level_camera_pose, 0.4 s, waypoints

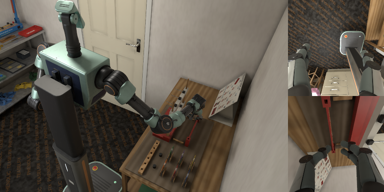R 397 1111 1054, 11 94 32, -89 -5 46, 23, tips 0 -21 146, 12 19 147, -12 20 147. L -421 1143 1249, -4 100 2, 81 4 -59, 126, tips 0 75 145, 12 -74 147, -12 -74 147. Base. Camera 1329, 3 66 75, 100 -5 0
R599778514511594532411495546023t500500500i500500500m500500500 L395786562496600502581504441126t500500500i500500500m500500500 B500500500

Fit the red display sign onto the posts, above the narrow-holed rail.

R604802513518591536411500546023t500500499i500501500
